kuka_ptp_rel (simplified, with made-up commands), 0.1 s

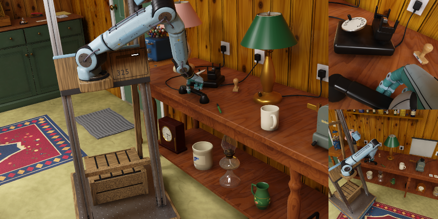R joints -57 57 39 122 -3 -18 -24, 116 475 799, -30 -8 -95, -27 96 0, 26, tips 15 24 125, 24 65 126, 6 66 126, -10 41 66, -21 39 59. Torso joints 636. Camera 2133 -206 1576, -90 23 -38, 28 96 -8

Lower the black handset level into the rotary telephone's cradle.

GRIP(8.9)
SET_thumb({thumb_x 1.4, thumb_y 9.1, thumb_z -5.1})
SET_index({index_x -0.6, index_y -4.3, index_z -2.0})
SET_middle({middle_x -0.4, middle_y -4.2, middle_z -2.2})
